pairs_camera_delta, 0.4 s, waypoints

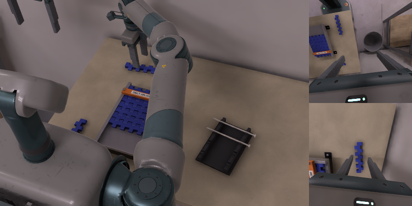R -53 -167 1668, 9 61 78, 44 -73 52, 58. L -377 -256 1438, 8 64 76, -92 -24 30, 128. Base. Camera 1215, -8 -64 -76

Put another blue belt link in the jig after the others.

R: position x=-2 y=+3 z=-2 rotation rx=-1.7 ry=-0.2 rz=+0.3 | L: position x=+0 y=+0 z=-1 rotation rx=+0.1 ry=+0.0 rz=+0.0 | base forward=+0 left=+0 turn_left=+0.0
